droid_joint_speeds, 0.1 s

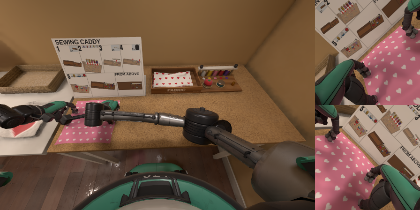R joints 55 -10 -83 83 11 -87 74, 395 222 815, 1 0 -100, 98 21 1, 50, tips 15 10 124, 23 74 126, 6 76 125, -10 40 66, -22 39 60. L joints 48 101 -76 115 62 -20 28, 399 428 815, 1 0 -100, -99 13 -1, 53, tips 15 -7 124, 23 -74 125, 6 -75 125, -10 -40 66, -22 -39 59. Torso joints 253. Base. Camera 125 -4 1294, 57 -2 -82, -4 -100 0

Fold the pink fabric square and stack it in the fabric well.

[0.02, -0.04, 0.03, -0.11, 0.01, 0.05, -0.04, 0.66, 0.000, 0.000, 0.000, 0.000, -0.012, 0.001, 0.010, -0.012, 0.001, 0.000, 0.000, 0.000, 0.000, 0.000, 0.000, 0.00, -0.04, 0.03, -0.03, 0.02, -0.03, -0.02, 0.51, 0.000, 0.000, 0.000, 0.000, 0.013, 0.000, 0.000, 0.013, 0.000, 0.000, 0.000, 0.000, 0.000, 0.000, 0.000, 0.000, 0.000, 0.000, 0.00]
